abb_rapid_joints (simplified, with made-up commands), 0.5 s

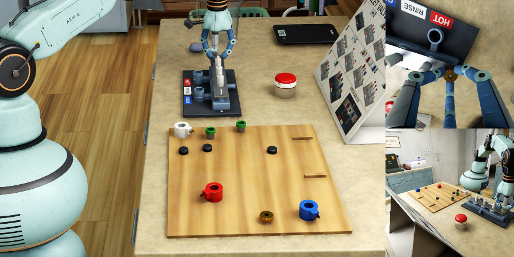R joints 46 61 40 5 73 -37, 472 -496 935, 0 0 -100, 98 -18 0, 23, tips 0 -18 146, 19 7 147, -17 11 146. Torso joints 287. Base. Camera -1285 -414 1697, 87 0 -50, -1 -100 -2
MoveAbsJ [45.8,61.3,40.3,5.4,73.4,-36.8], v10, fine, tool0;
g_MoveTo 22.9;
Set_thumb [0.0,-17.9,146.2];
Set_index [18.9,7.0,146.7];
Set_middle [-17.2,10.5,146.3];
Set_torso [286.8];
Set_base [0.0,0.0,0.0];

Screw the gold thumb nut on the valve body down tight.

MoveAbsJ [46.0,61.4,40.2,5.6,73.1,26.1], v10, fine, tool0;
g_MoveTo 8.1;
Set_thumb [0.0,-6.5,141.0];
Set_index [-3.2,4.1,136.7];
Set_middle [-1.6,0.2,138.4];
Set_base [0.0,-0.1,0.0];
